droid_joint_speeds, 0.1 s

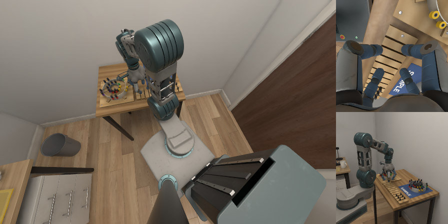R joints 6 -9 -8 132 3 58 43, 474 -19 84, -3 -3 -100, 73 -69 0, 57, tips 0 -38 157, 39 0 158, 0 38 157, -39 0 158. Torso joints 511. Base. Camera -9 126 651, 37 -27 -89, -59 -81 0

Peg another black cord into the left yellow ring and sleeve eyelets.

[0.60, -0.05, -0.21, 0.23, 0.00, -0.08, -1.01, 0.64, 0.000, 0.000, 0.000, 0.000, 0.000, 0.000, 0.000, 0.000, 0.000, 0.000, 0.000, 0.000, 0.000, 0.000, 0.000, 0.00]
